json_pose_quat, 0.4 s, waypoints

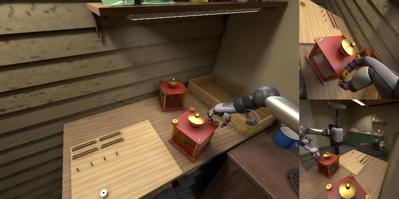R 528 -303 158, -2 -1 -100, 67 74 -2, 32, tips 12 17 105, 20 62 106, 5 61 105, -8 34 55. Base. Camera 137 -5 593, 79 -2 -61, -2 -100 0
{"arm": {"position": [0.528, -0.303, 0.158], "rotation": [0.005, -0.357, -0.934, 0.010], "gripper": 0.032, "thumb": [0.012, 0.017, 0.105], "index": [0.020, 0.062, 0.106], "middle": [0.005, 0.061, 0.105], "ring": [-0.008, 0.034, 0.055]}, "base": [0.000, 0.000, 0.000]}

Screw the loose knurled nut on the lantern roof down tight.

{"arm": {"position": [0.529, -0.301, 0.160], "rotation": [0.003, 0.098, -0.995, 0.001], "gripper": 0.025, "thumb": [0.012, 0.023, 0.105], "index": [0.020, 0.056, 0.106], "middle": [0.005, 0.056, 0.105], "ring": [-0.008, 0.033, 0.055]}}
